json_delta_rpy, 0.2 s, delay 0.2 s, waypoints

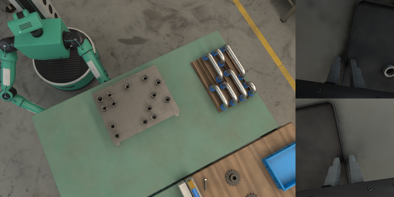R 547 -117 20, -1 -1 -100, 0 -100 1, 18. L 545 169 17, 0 0 -100, -1 -100 0, 18. Base. Camera 915 710 2081, -24 1 -97, 8 100 -1

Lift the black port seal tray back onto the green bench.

{"right": {"position": {"x": -0.1, "y": 0.1, "z": -0.2}, "rotation": {"roll": 0.2, "pitch": 0.2, "yaw": -0.1}}, "left": {"position": {"x": 0.1, "y": 0.0, "z": -1.0}, "rotation": {"roll": 0.1, "pitch": -0.1, "yaw": 0.4}}, "base": {"forward": 0.2, "left": 0.1, "turn_left": 0.0}}
